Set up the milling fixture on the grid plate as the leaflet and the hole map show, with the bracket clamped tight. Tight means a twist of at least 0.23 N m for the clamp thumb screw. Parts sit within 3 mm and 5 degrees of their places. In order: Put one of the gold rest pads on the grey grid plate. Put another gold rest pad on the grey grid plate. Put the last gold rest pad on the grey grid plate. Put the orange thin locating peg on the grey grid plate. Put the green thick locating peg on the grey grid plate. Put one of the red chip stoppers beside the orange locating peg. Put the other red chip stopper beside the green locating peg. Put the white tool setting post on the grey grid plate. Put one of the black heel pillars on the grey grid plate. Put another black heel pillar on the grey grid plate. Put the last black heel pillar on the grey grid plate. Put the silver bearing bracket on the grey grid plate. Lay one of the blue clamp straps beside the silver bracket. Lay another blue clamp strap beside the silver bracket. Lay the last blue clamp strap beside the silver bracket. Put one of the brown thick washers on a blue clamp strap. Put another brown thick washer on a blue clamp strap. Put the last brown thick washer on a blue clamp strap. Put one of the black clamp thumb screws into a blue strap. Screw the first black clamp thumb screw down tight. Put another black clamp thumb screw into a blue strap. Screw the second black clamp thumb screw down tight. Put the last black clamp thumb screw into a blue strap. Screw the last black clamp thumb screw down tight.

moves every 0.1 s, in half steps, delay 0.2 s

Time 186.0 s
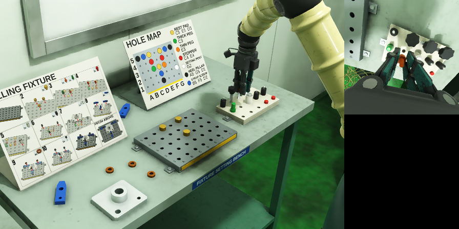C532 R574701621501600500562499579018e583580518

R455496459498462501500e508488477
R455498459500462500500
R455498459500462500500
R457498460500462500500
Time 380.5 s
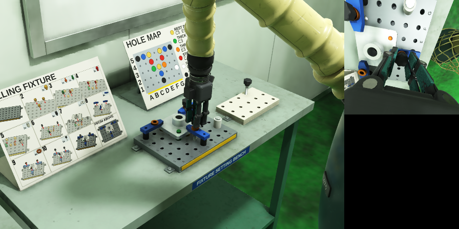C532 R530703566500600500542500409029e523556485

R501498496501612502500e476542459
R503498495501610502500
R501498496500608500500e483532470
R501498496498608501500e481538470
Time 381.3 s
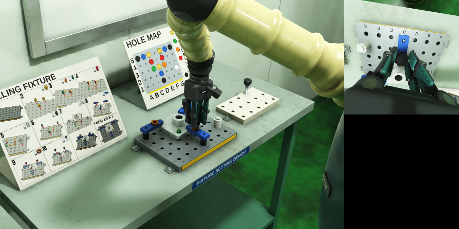C532 R530703566501600500413501451029e515569473

R499498498500500500500
hold
hold
hold
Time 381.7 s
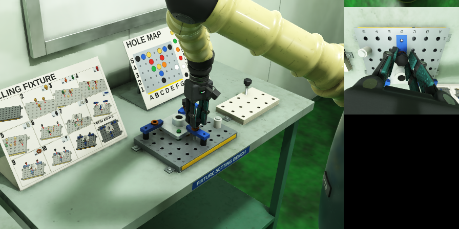C532 R530703566501600500412501453029e515569474

R499500498500500500500
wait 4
R501498498500460500515
R501498496500418500508e514472519
R501498496500398500500e517468522
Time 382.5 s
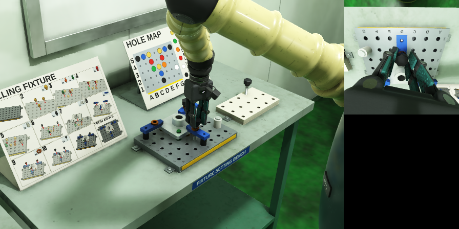C532 R530703566501600501414501450029e515569473

R501498498500394500500
R500498500500394500500e519466530
R500500500500394500500
R500500500502392499500e522464533
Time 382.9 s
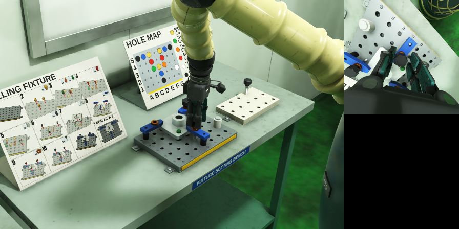C532 R530703566500600500481500402037e519561480

R500498500502392499500
R500498500499390498500
R502498499499388498500e535458548
R502500499500390500500
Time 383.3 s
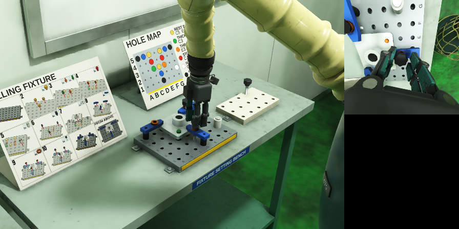C532 R530703566500600500550500413037e523555486

R499498498500390500500
R500498500502390499500e544458560
R500500500502390499500
R499500498499390498500
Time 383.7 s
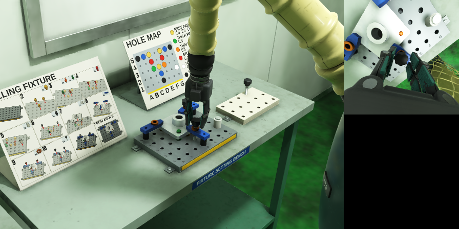C532 R530703566500600500599500489037e534543502

R500498500500390500500
R502498499500390500500e552472566
R501498498500390500500
R499500498500390500500
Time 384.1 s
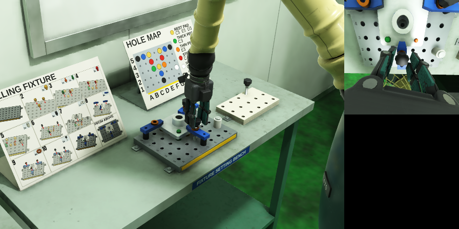C532 R530703566500600500575500566037e546536517

R500500500502392499463
R500500500502428499500
R499498498500480500500
R499498496498536501500e484504480
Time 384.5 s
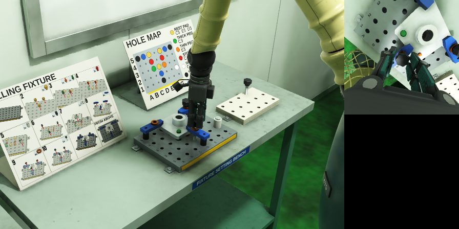C532 R530703566500600501513499599030e554533528

R501498496498582501500
R499498496500606500500
R499498496498610501500
R501498496498610501500
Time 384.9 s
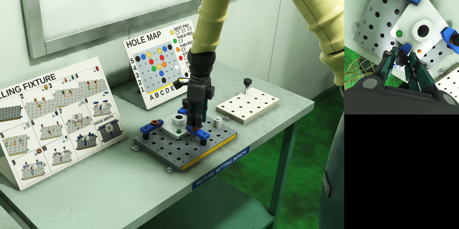C532 R530703566500600501549500587030e551534524

R501498498498612501500
R501498498498612501500e443536425
R501498498500610500500
R501498498500612500500
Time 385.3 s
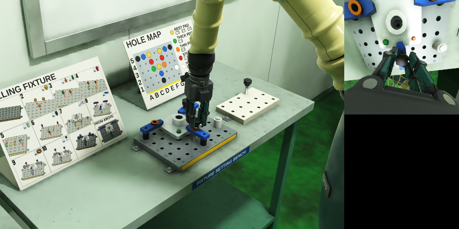C532 R530703566500600500599500514030e537541506

R501498498500612500500
R501498498500610500500e453548432
R503498497500610500500
R503498497500612500500e461548443
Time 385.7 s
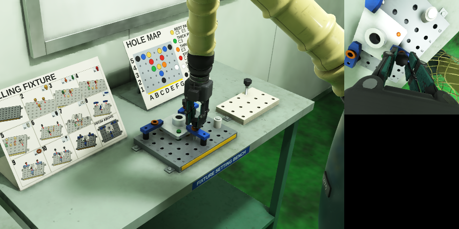C532 R530703566500600500578500438029e528550493

R503498497500612500500
R503498497500612500500e470546453
R503498495499610498500
R503498495499608498500e477540463
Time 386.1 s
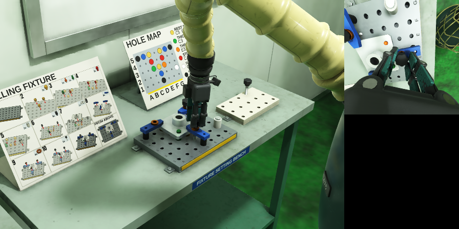C532 R530703566499600500507500400029e521559482

R503498495500606500500e480536468
R503498495498606501500e481538470
R503498495498606501500
R503498495498584501500
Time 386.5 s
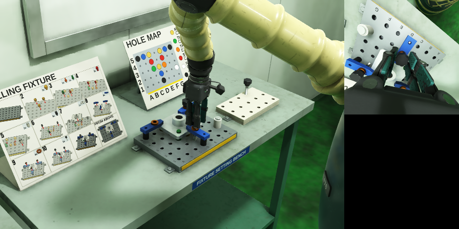C532 R530703566500600501434500424029e516567475

R503498495498542501500
hold
hold
R499498498500500500500
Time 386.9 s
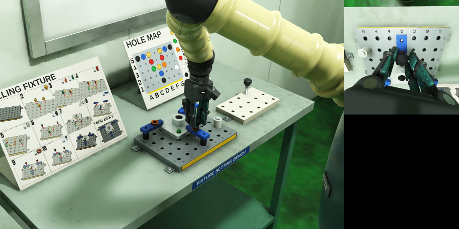C532 R530703566500600501411500454029e515569473

hold
hold
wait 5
R499500498500494500515
R501498496498456501508
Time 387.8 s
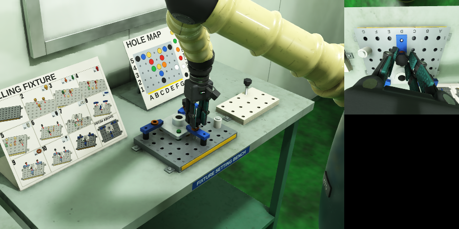C532 R530703566500600501411501454029e515570473

R503498495500416500500e514474519
R503498497500398500500
R501500498499396498500e515472525
R498498501502394499500
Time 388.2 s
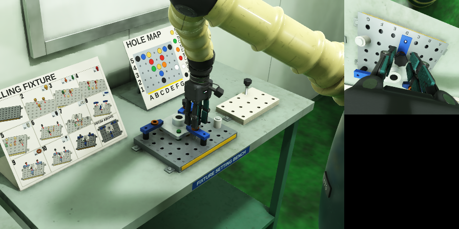C532 R530703566500600500445500416038e517565477

R500500500502394499500e519466530
R502498499500394500500
R502498499499390498500e526464538
R500498500499388498500
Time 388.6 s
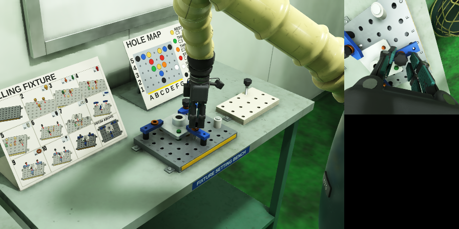C532 R530703566500600500521500402038e522557484

R500500500500390500500e532460547
R500498500500390500500
R500498500502390499500
R499498498500388500500
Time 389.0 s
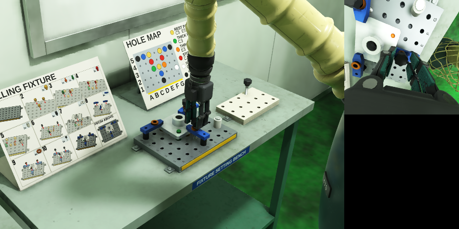C532 R530703566500600500586500449038e529548494

R501500498500388500500e549460567
R500500500500390500500
R500498500501390498500
R500498500502390499500
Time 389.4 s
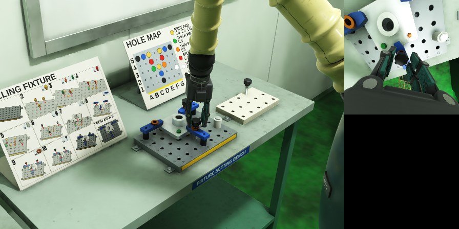C532 R530703566500600500598500520038e537541506

R499500498500390500500
R502500499500390500500
R500498500500392500462
R499498498500428500500
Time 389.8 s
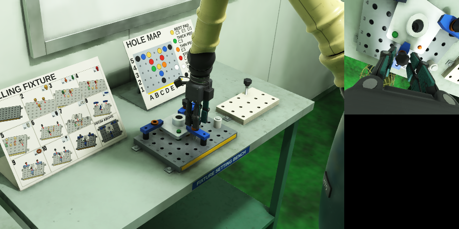C532 R530703566500600500542500591038e550534524

R499498498500480500500
R501500496500538500500e478506473
R501500496500584500500
R501500496499606498500
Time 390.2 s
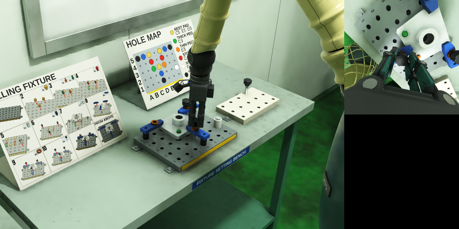C532 R530703566500600500515500599029e554533529

R501500496500612500500
R501500496500612500500
R501500496498612501500
R501500496498614501500e441538425
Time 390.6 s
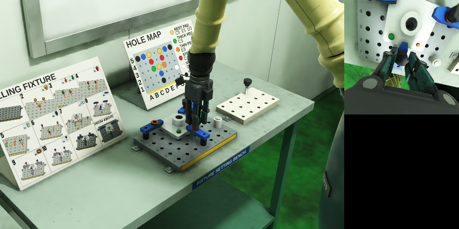C532 R530703566500600501579500561029e546536518

R501500498498614501500
R501500496500612500500
R501500496500612500500e450548427
R501500498500612500500
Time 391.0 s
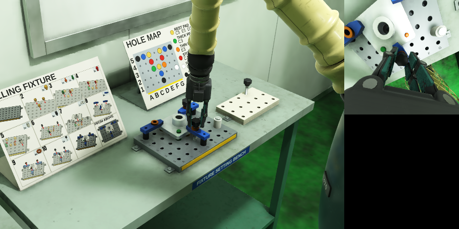C532 R530703566500600500599500484029e534543503

R501500496500612500500e457550438
R503500495500612500500
R503500495500614500500e467548449
R503500495500614500500e468548453
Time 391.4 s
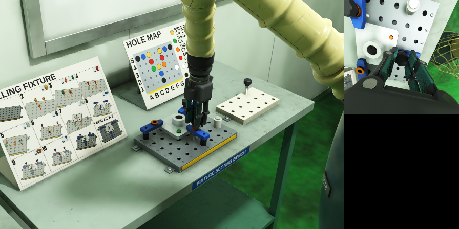C532 R530703566500600500548500412029e524555487

R503500495500612500500
R503500495500610500500e477540465
R503500495500610500500e479540464
R503500495500608500500e480538468
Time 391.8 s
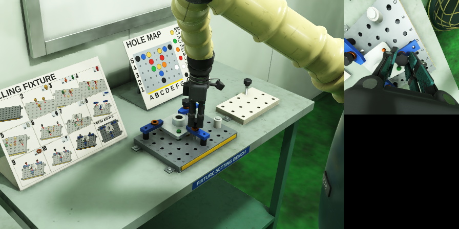C532 R530703566500600500469500405029e518563479

R503500495499608502500e482536474
R503500495499584502500
R501500496500542500500
hold
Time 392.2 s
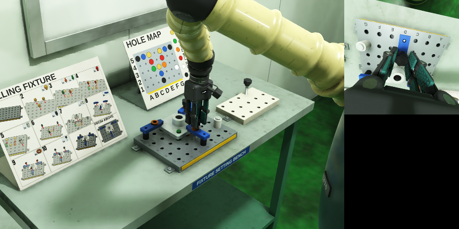C532 R530703566500600501417500445029e515569474

R501500496498504501500
hold
hold
R499498498500500500500
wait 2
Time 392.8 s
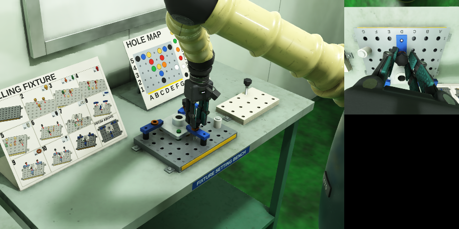C532 R530703566500600501412501453029e515570473

hold
R500500500500500500500
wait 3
R501500498500460500514
R501500496500416500508e513474517
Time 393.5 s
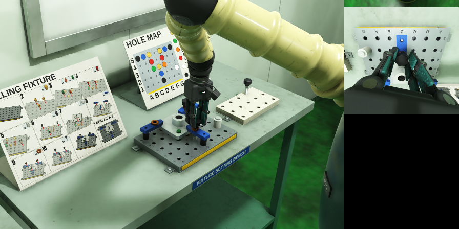C532 R530703566500600501412501453029e515570473

R501500498500396500500
R499498498500394500500e515470523
R499498498499394498500
R499500498499394498500
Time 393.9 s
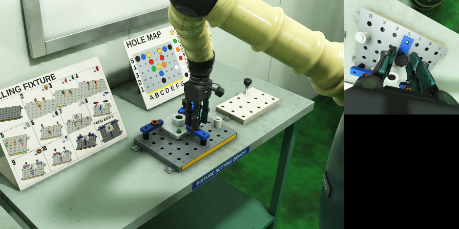C532 R530703566500600500454500411037e518564478

R502500499502396499500e522464533
R502498499500396500500
R500498500500392500500e528462538
R498498501500390500500
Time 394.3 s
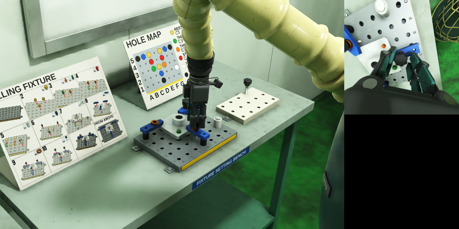C532 R530703566500600500530500405037e522556485

R500498500500390500500
R502498499500390500500e539456555
R501500498500390500500
R499500498502388499500
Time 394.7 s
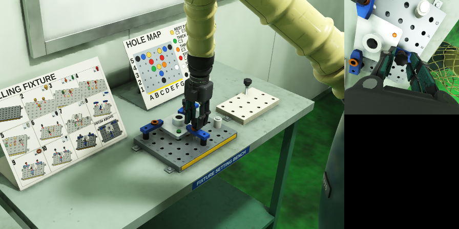C532 R530703566500600500590500457037e530547496

R500498500502388499500
R502498499499390498500
R499500498499390498500e546472564
R499500498500390500500
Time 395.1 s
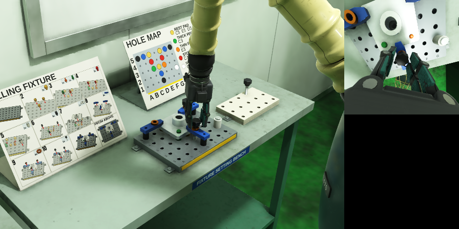C532 R530703566500600501596500528037e538540508

R499498498500390500500
R502498499500390500463e542486552
R500500500500422500500
R499500498500474500500
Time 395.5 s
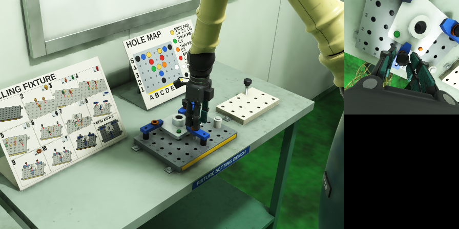C532 R530703566500600500544500590037e549535522

R499500496500532500500
R499500496500578500500
R499500496500604500500
R499500496500610500500
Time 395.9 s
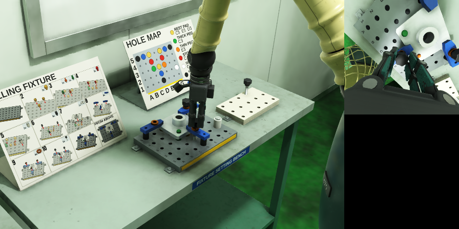C532 R530703566500600500521500598030e551534525

R499500498500612500500e443528427
R499500498500612500500
R499500498500612500500
R501500498500610500500e445542424
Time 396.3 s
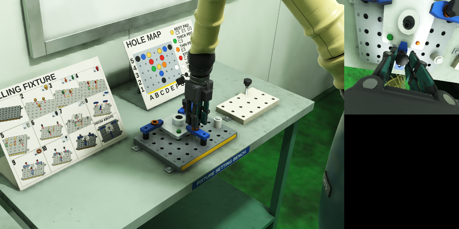C532 R530703566500600500589500546030e539540509

R501500498500610500500
R501500498500610500500e451548433
R501500498500610500500
R503500497500610500500e461548443
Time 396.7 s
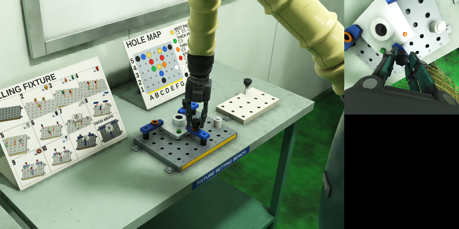C532 R530703566500600500597500475030e531546497

R503500497500610500500
R503500497500610500500e469544451
R503500497500610500500
R503500497499606498500e474540462
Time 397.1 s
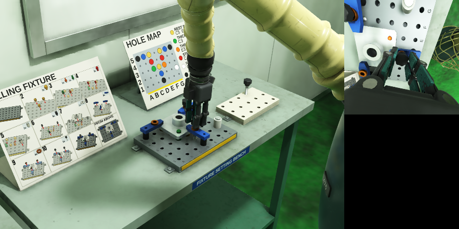C532 R530703566500600500540500408030e521558484

R503500495499606498500
R503500495500606500500e480536468
R505500494500604500500
R503500495498604501500e484532473
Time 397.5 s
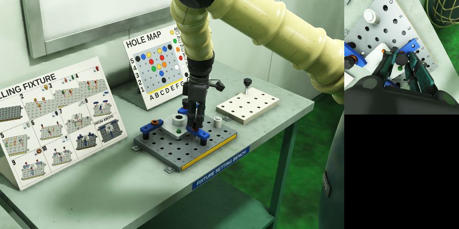C532 R530703566500600500471500404030e518564478

R503500495498590501500
R502500493498550499500
hold
hold
